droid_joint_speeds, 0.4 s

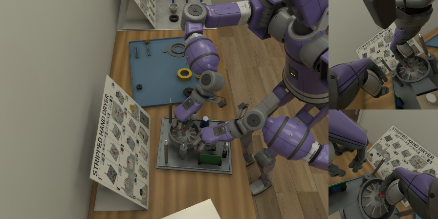R joints 123 22 -105 102 52 -73 93, 556 6 109, 1 2 -100, 100 -3 1, 8, tips 15 36 124, 23 59 125, 6 59 125, -10 43 56. L joints 93 55 -71 122 37 -59 54, 548 121 133, 24 -9 -97, -91 33 -26, 12, tips 15 -33 124, 23 -60 125, 6 -60 126, -10 -40 66. Torso joints 395. Base. Camera 905 560 1027, -27 -57 -78, -90 44 -1

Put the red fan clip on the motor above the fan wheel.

[0.00, 0.00, 0.00, 0.00, 0.00, 0.00, 0.00, 0.89, -0.004, -0.044, 0.015, 0.004, 0.027, 0.007, -0.002, 0.022, 0.007, 0.000, 0.000, 0.000, 0.00, 0.00, 0.00, 0.00, 0.00, 0.00, 0.00, 0.88, 0.000, 0.000, 0.000, 0.000, 0.000, 0.000, 0.000, 0.000, 0.000, 0.000, 0.000, 0.000, 0.000, 0.000, 0.000, 0.000]
